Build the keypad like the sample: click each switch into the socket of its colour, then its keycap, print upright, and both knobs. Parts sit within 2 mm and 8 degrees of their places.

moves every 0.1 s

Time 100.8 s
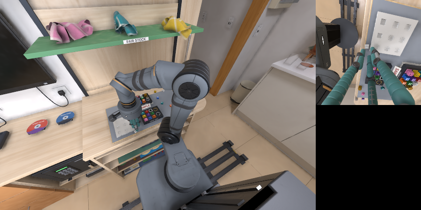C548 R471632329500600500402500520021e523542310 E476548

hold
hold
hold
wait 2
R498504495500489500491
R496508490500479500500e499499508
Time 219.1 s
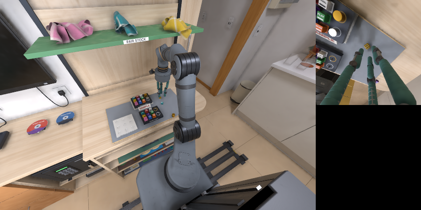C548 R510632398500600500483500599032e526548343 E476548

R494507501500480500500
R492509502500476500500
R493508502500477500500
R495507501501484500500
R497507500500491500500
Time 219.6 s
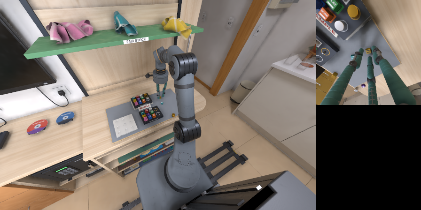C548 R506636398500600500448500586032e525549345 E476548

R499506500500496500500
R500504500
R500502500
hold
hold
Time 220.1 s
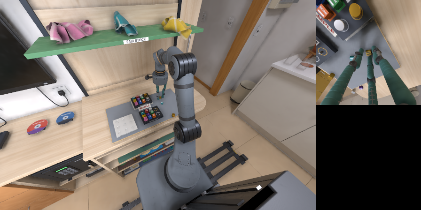C548 R506638399500600500445500584032e524550345 E476548

hold
hold
R500500500500500500482
hold
hold
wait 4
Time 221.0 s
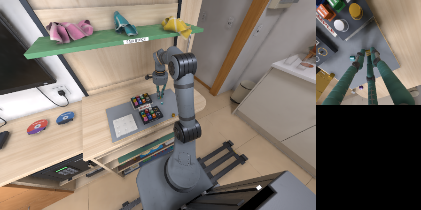C548 R506638399500600500445500584021e524550345 E476548

hold
hold
R500500500500500500493
R500497500500500500504
R500491500
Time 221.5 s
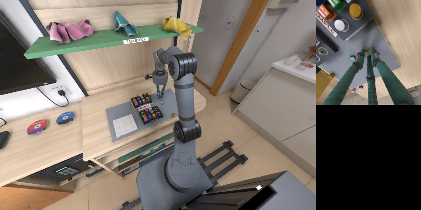C548 R506637398500600500445500584020e524550345 E476548

R499485496500497500500
R495482490500491500500
R489482481500481500500
R484485471500469500500
R482488465499461500500
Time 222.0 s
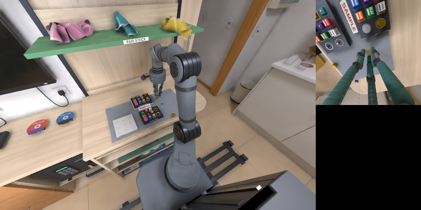C548 R501628389500600501419499559020e525546337 E476548

R481491462499457500500e504494478
R480495462499456500500e505495479
R480497462499455500500e504496480
R479498462499455500500
R480499462499455500500
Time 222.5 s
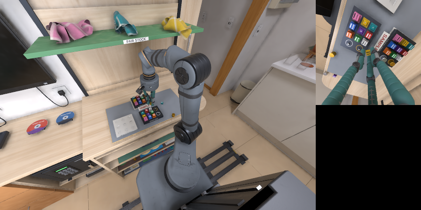C548 R490626368500600501402500478020e527543325 E476548

R481500463499457500500
R482501465499460500500
R484502470499465500500
R487503477499472500500
R491503484499480500500
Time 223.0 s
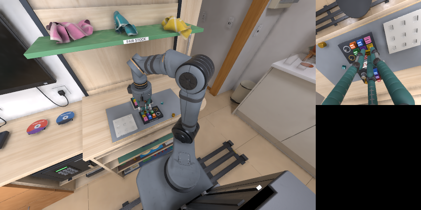C548 R481627352500600501436500423020e528542318 E476548

R495503490499487500500
R498502495499493500500
R499501498
hold
hold
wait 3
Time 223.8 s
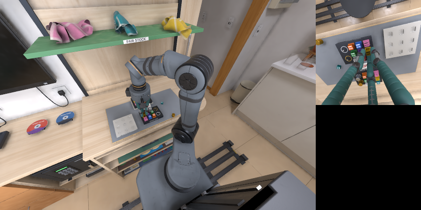C548 R480628350500600500444500417020e527542318 E476548

hold
R500502501500499500500
R500504501500498500500
R500505501
R500505500
R500506500
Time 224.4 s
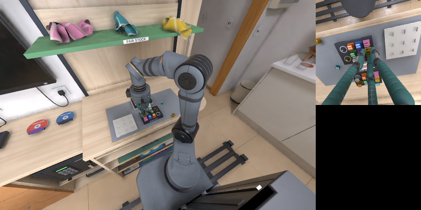C548 R480629350500600499445500416020e527542318 E476548

R500506500
R500504500
hold
hold
R500503500500500500510
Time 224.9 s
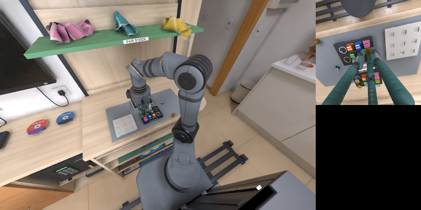C548 R480631351500600500445500416020e526542319 E476548

R500503500500500500504
hold
hold
R500499500
R500495500
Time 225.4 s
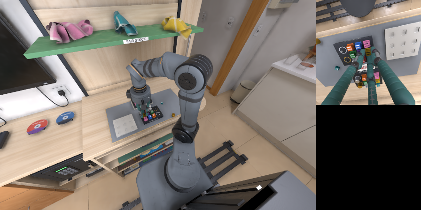C548 R480631350500600500445500416024e527542318 E476548

R500493501
R499494502
hold
hold
hold
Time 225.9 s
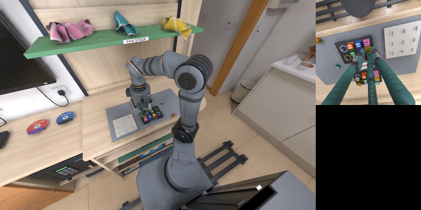C548 R480628351500600500445500416024e527542318 E476548

R500500500500500500485
hold
hold
hold
R500501500
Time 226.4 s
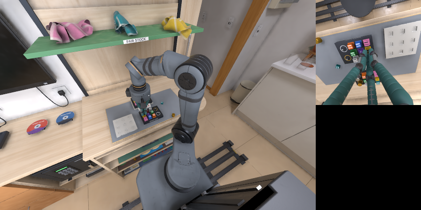C548 R480628351500600500445500416008e527542318 E476548

R500504500
R500508500
R500510500
R500511500
R500512500
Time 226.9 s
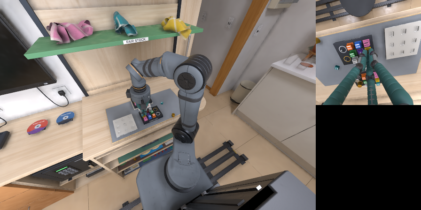C547 R480630351499600500445500416008e526542319 E476548

hold
hold
R500500500499499499503
R502490502499500499500
R512487515500502500500
R524491529500505500500
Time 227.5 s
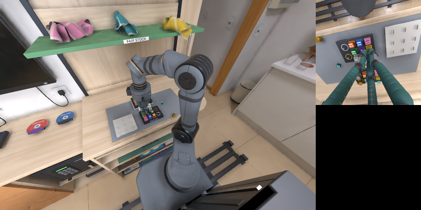C548 R482627354500600500445500417011e528542319 E476548

R533499543500509500500
R538504550500512500500
R539506549501513500500
R536507545501513500500
R529508537501511500500
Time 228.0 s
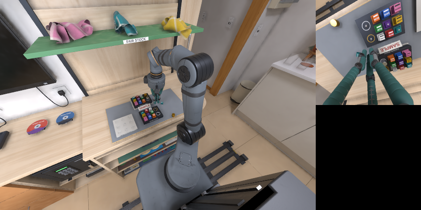C548 R501629378500600499428499430011e530544329 E476548

R522509529501509499500
R514508518501506499500
R507506510501503500500
R503503504
hold
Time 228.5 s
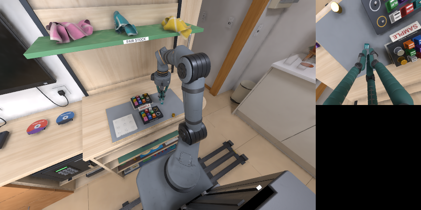C548 R509632387500600499422499438011e531546335 E476548

hold
R499500500
hold
hold
hold
R501503497500501500520
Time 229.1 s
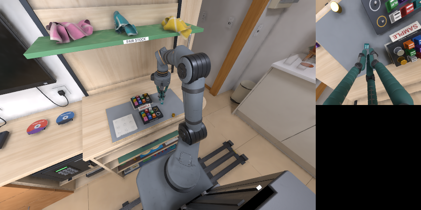C548 R509632387500600500422500438011e531546335 E476548

R501506494
R502508493
R502508493
R501507495
R500506497
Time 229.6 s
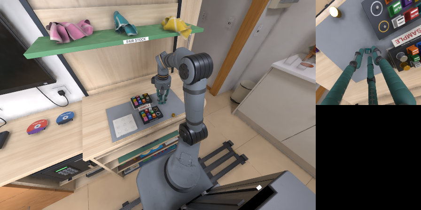C548 R509636384500600500421500438031e532545333 E476548

R500506499
R500505500
hold
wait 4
R500500500500500500483
R500501500
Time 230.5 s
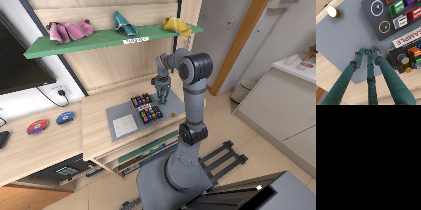C548 R509638383500600500421500438031e532545333 E476548

hold
hold
hold
hold
R500500500500500500493
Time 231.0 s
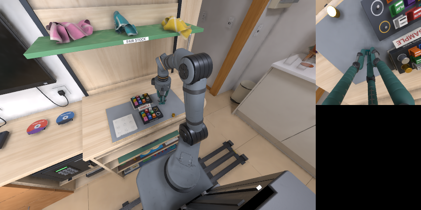C548 R509638383500600500421500438019e532545333 E476548

R500500500500500500504
R500497500
R500491500
R498485499500496500500
R495482496500490500500
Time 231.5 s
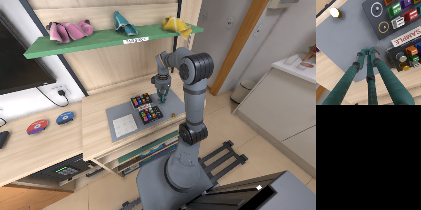C548 R509635383500600500423500436019e532545332 E476548

R489483490500480499500
R482485485500467499500
R477488481500457500500
R475491479500453500500
R475493479499452500500
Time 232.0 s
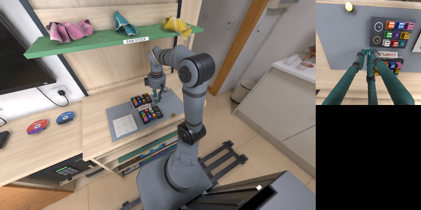C548 R499627375500600501477501403019e531543326 E476548

R475496479499451500500
R474498478500451500500
R474499478500451500500
R475499479499453500500
R477501481499456500500
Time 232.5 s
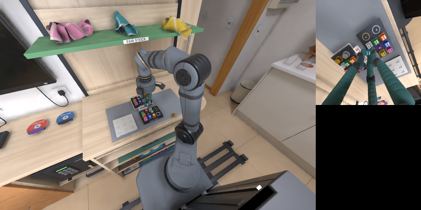C548 R487626365500600501557500418019e526543323 E476548

R480503484500462500500
R484503487500470501500
R489503491500478501500
R494504495500486500500
R498503497500492500500
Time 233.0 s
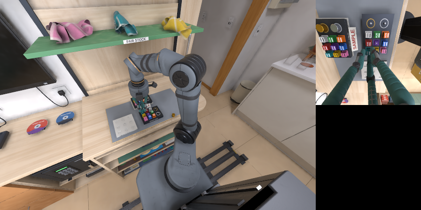C548 R478627357500600501593500464019e523543322 E476548

R499502499
hold
hold
hold
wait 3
R501501500500501500500
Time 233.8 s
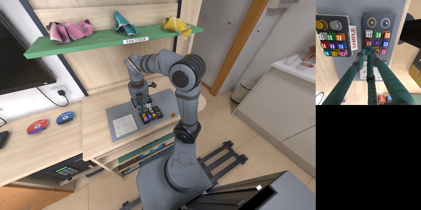C548 R477628357500600500594500467019e523543322 E476548

R501503499500502500500
R500504499
R500505500
R500506500
R500506500
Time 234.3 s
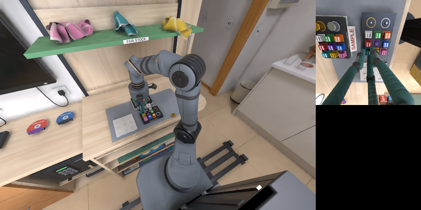C548 R478630357500600501594500465019e523543323 E476548

hold
hold
hold
R500501499
R500501499499501500510
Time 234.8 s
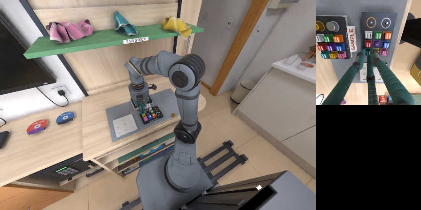C548 R478631357500600501594500465019e523543323 E476548

R500501499499501500504
R500501499500500500500
hold
R500500500
R500496500
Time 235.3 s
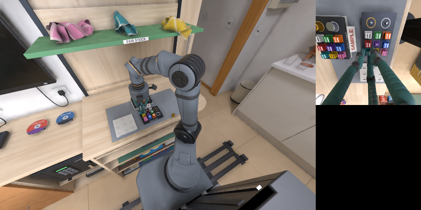C548 R478631357500600500594500465023e523543323 E476548

R500492500
R499493499
R498497500
hold
hold
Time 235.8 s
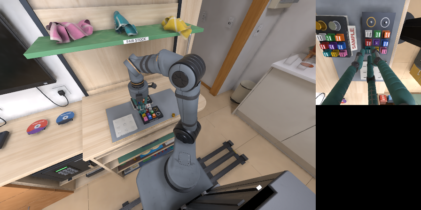C548 R477628357500600500594500465024e523543322 E476548

hold
R500500500500500500486
hold
hold
hold
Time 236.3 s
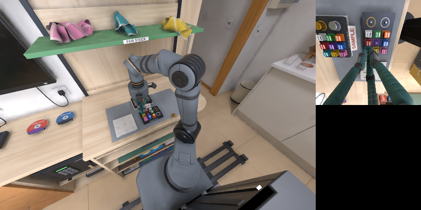C548 R477628357500600500594500465009e523543323 E476548

hold
hold
R500502500
R500506500
R500510500
R500511500
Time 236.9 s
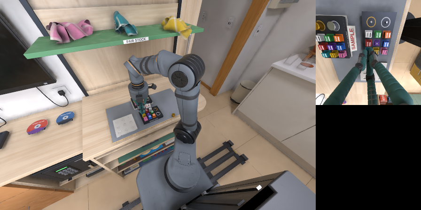C548 R477630357500600500594500465009e523543323 E476548

R500512500
hold
hold
R500500500499500499505
R502490501499501499500
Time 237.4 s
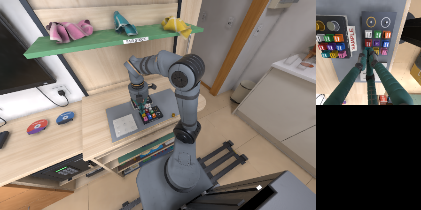C548 R477629357500600500594500465011e523543323 E476548

R516487506500504500500
R533492510500508500500
R547498515500517500500e529499496
R554502519500524500497
R558503519500527500500
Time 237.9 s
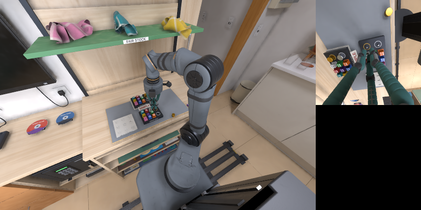C548 R499627364500600500579500439011e534542320 E476548

R558504519500529500500
R558505519500530500500
R559506519500530500500
R558506519500530499500
R557506519500530499500
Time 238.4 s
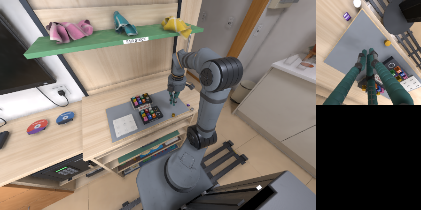C548 R531630374499600500534500406011e546542319 E476548

R553507518500528499500
R549507516500525499500
R540507513501520499500
R530506510501516499500
R519504506500511499500
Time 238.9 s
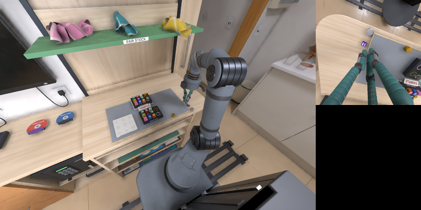C548 R553634381499600500494500400011e553544324 E476548

R511504504500506499500
R505503502
hold
hold
hold
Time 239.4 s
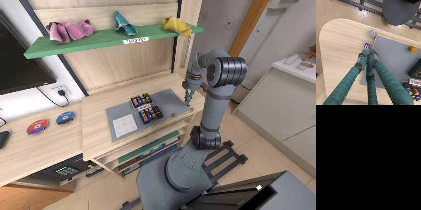C548 R555635381500600500491500400011e554545326 E476548

hold
hold
hold
R505501500500503500520
R509503499500506500500
R511504498500507500500
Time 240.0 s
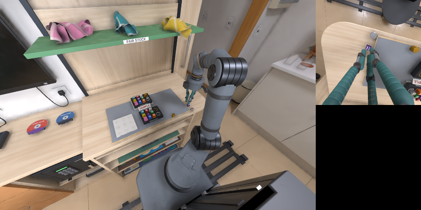C548 R558635381500600500485500401019e555545326 E476548

R510504498500507500500
R508507499500505500500
R505511500500503500500
R502511500
R500508500
